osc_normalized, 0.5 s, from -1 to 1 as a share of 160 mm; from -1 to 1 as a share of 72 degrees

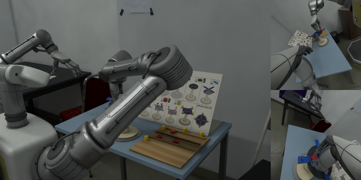R 508 34 182, 0 0 -100, 53 85 0, 7, tips 16 34 134, 18 66 135, 7 49 68, -11 46 60. L 509 448 235, 0 0 -100, -36 93 0, 104, tips 6 35 118, 25 -136 118, 7 -137 118, -12 -138 114. Base. Camera -252 -830 611, 68 66 -31, 68 -73 -5

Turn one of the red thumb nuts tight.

[0.001, 0.001, 0.000, 0.005, -0.002, -0.080, 1.00, 0.000, 0.000, 0.000, 0.000, 0.000, 0.000, 0.000, 0.000, 0.000, 0.000, 0.000, 0.000, 0.000, 0.000, 0.000, 0.000, 0.000, 0.000, -1.00, 0.000, 0.000, 0.000, 0.000, 0.000, 0.000, 0.000, 0.000, 0.000, 0.000, 0.000, 0.000, 0.000, 0.000, 0.000]
